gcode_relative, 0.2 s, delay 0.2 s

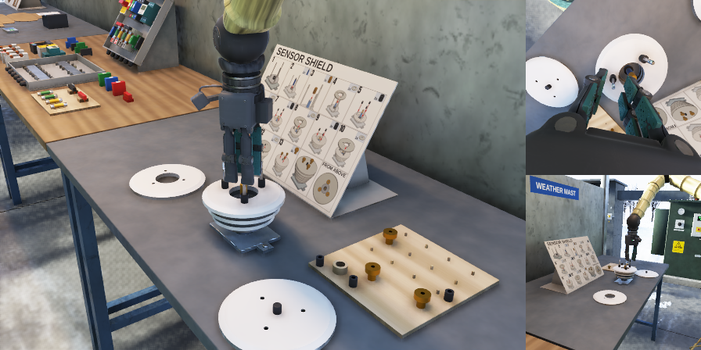R 589 -361 158, 0 0 -100, 98 21 0, 31. Camera -137 -812 555, 78 44 -43, 49 -87 0

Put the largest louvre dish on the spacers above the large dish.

G91 G1 X9.9 Y34.8 Z-3.6 A-4.8 B-0.8 C-3.4 S69.4
